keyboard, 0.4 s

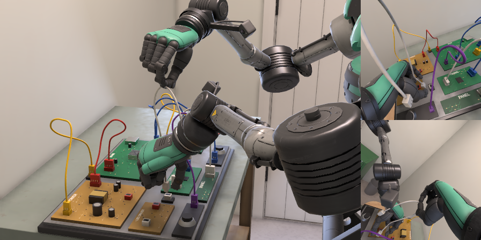R -36 254 919, -34 87 -36, -37 -47 -80, 0, tips 18 38 107, 20 51 108, 6 44 67, -10 41 59, -22 41 54. L -32 442 923, 6 93 36, 98 1 -18, 19, tips 15 -23 124, 15 -70 126, 7 -43 74, -10 -40 66, -21 -39 60. Base. Camera 514, 0 32 95, 100 0 0

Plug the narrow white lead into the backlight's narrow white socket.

R> a1 r4 s2 L> a2 r6 s9
